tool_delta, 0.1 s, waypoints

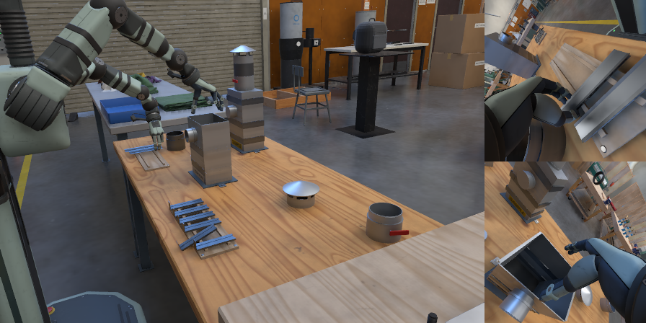R -135 269 1278, -1 100 0, 89 1 46, 81, tips 13 -11 103, 20 89 104, 5 90 105, -8 34 57. L -407 496 1588, 0 100 0, -42 0 91, 20, tips 13 -22 104, 20 -55 105, 5 -55 105, -8 -36 47. Base. Camera 521, -1 34 94, 100 4 0

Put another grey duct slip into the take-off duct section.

R507487500501500500495t500511502i500495501m500494500r500500499 L500500490500499500486t502480493i499509497m500510496r500501501 B500500500
